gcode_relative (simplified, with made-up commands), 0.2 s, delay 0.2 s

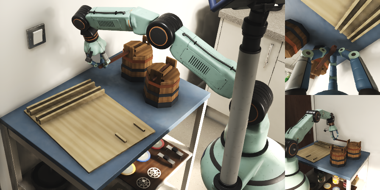R 644 24 156, -8 -32 -94, 100 -4 -7, 7, tips 0 -17 146, 6 6 143, -6 6 143. Base. Camera -325 1044 1079, 47 -64 -61, -77 -63 7

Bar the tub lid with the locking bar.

G91 G1 X-0.6 Y-21.8 Z0.4 A0.0 B0.0 C0.0 S0.0
